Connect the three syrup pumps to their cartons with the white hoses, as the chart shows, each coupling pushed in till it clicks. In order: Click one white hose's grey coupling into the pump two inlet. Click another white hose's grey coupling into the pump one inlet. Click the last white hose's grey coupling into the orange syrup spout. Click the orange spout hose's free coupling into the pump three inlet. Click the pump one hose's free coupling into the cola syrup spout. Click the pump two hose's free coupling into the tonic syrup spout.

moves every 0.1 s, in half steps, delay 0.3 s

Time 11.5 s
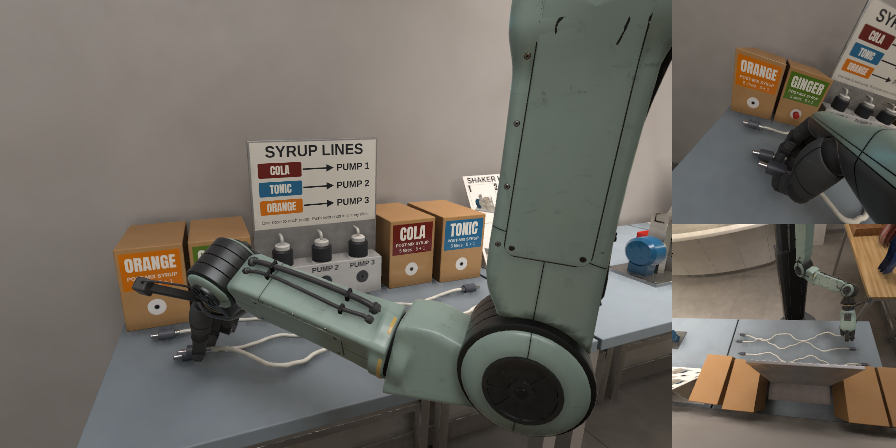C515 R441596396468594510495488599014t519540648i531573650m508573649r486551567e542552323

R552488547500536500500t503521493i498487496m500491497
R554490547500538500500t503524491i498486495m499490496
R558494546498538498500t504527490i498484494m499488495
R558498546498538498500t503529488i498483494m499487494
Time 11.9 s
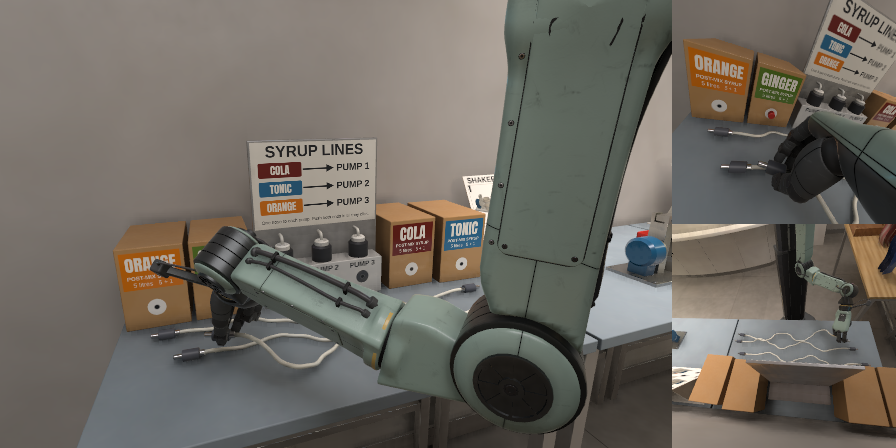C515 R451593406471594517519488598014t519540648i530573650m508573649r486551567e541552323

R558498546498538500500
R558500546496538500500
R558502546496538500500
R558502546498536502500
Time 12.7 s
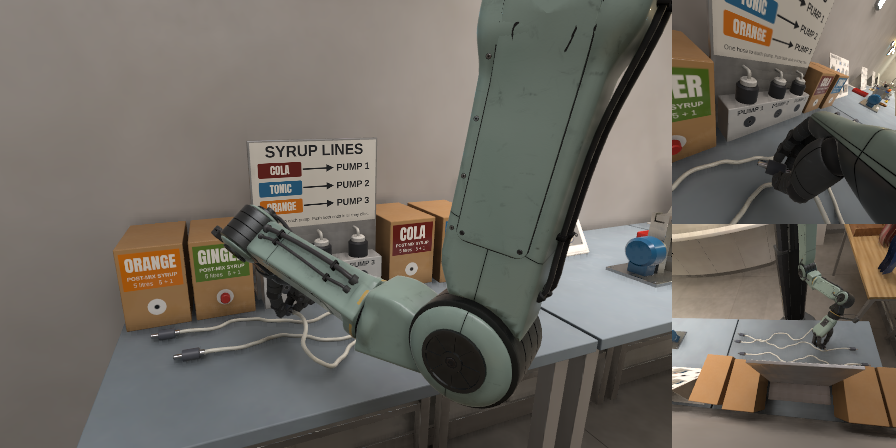C515 R477592427482595526569493572013t519541648i532573650m508572649r486551567e534552330

R554504547498536502500
R549506549498536502500
R541510552498536502500
R535512552498534502500
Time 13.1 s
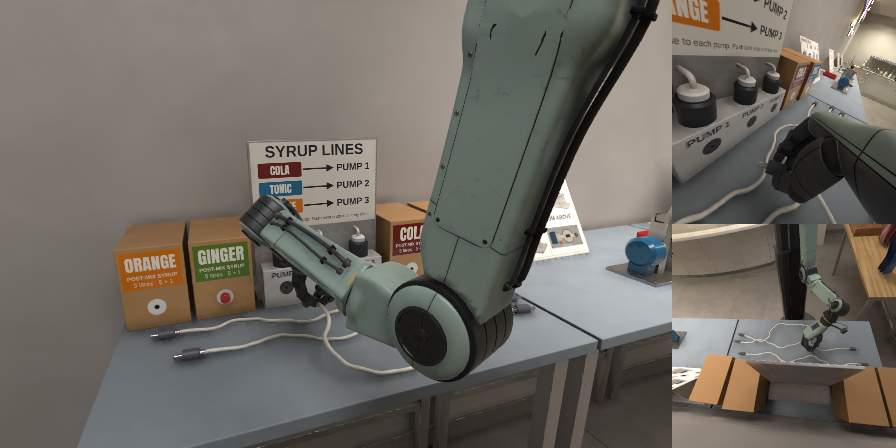C515 R490593437487595528586497550013t519541648i532573650m508572649r486551567e530550337

R524510545500526500500
R515506532500518500500
R509502515500510500500
hold
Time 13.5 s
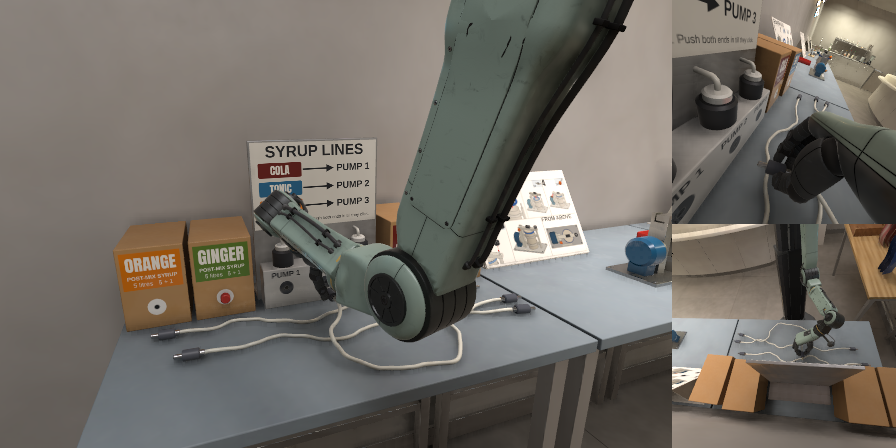C515 R498595447492596528596500529013t519541648i532573650m508572649r486551567e524547348

Rt503526490i497485495m500488495
Rt502521493i497488496m500491496
hold
Ri498487496
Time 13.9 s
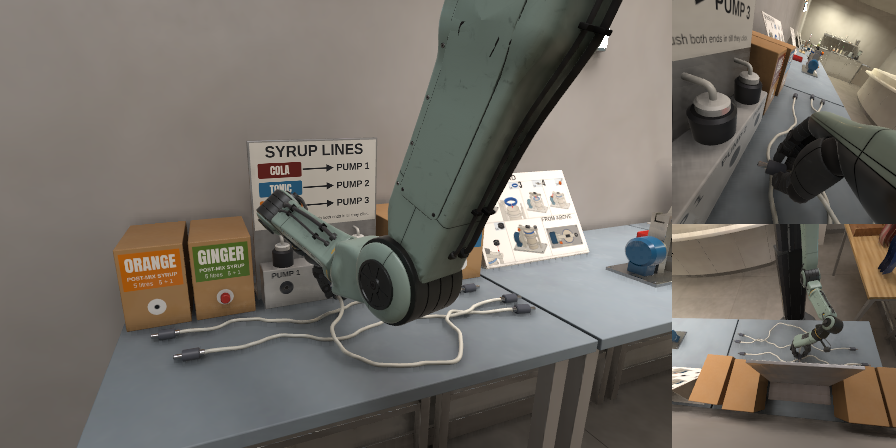C515 R500596452494596529598500520013t519541648i532573650m508572649r486551567e522545353

Ri498487496
R498500502
R497500510
R494500518500502500500
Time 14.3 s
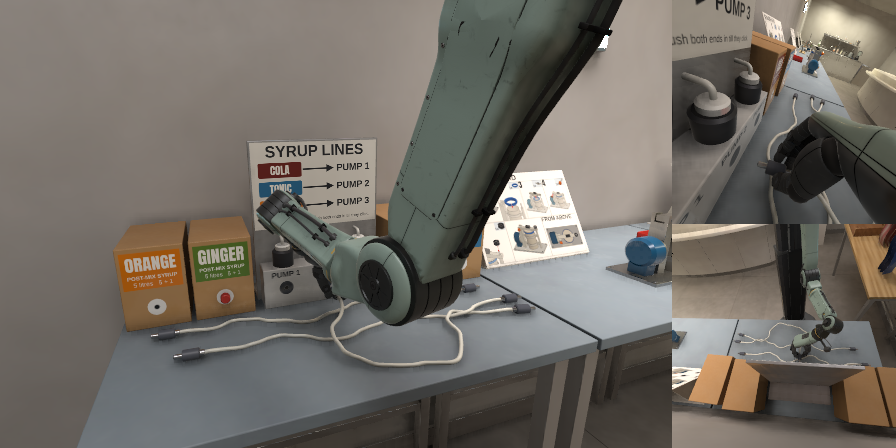C515 R500596452494596529598500520013t519540648i531573650m508573649r486551567e522545353

R491500525
R489500529500502500500
R491500527500502500500
R492498521
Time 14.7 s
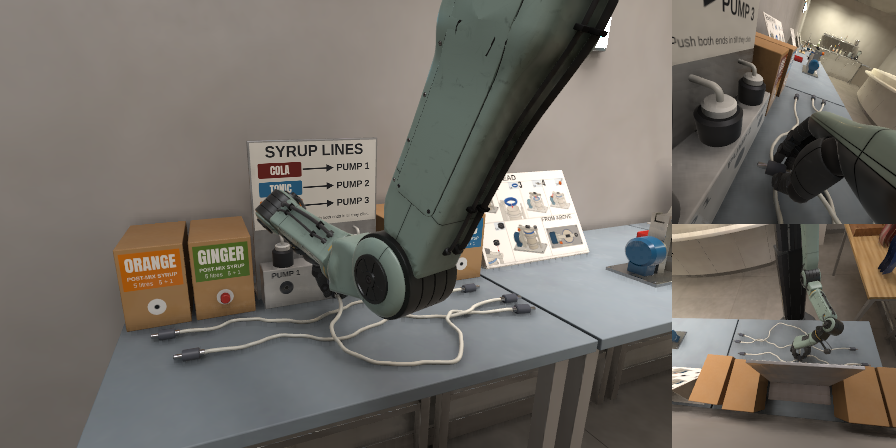C515 R499596454495596529598500519013t519540648i531572650m508573649r486551567e521544355

R494498516
R495498514
R497500512
R497500510
